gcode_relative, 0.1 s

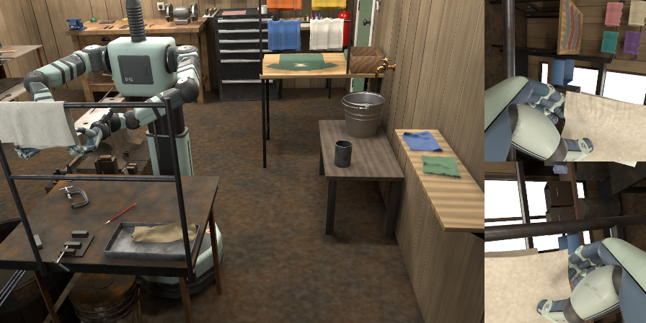R 742 -108 1192, 79 37 50, 62 -43 -66, 39, tips 13 13 105, 17 65 106, 4 65 105, -11 66 102. L 723 50 1199, 77 -39 50, -63 -38 68, 39, tips 13 -13 104, 17 -65 105, 4 -65 105, -10 -66 102. Base. Camera 1756 810 1724, -86 -19 -47, -20 98 -4

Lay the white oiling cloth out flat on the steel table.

T1 G91 G1 X-2.8 Y-0.3 Z1.8 A0.0 B0.0 C0.0 S35.1
T1 M100 (thumb) 0.0 -3.9 1.0
T1 M100 (index) 0.0 0.9 1.0
T1 M100 (ring) 0.0 3.6 0.0
T2 G91 G1 X-1.8 Y0.2 Z1.5 A0.0 B0.0 C0.0 S28.0
T2 M100 (thumb) 0.0 -6.3 -1.0
T2 M100 (index) 0.0 3.4 -1.0
T2 M100 (middle) 0.0 2.2 -1.0
T2 M100 (ring) 0.0 2.4 0.0
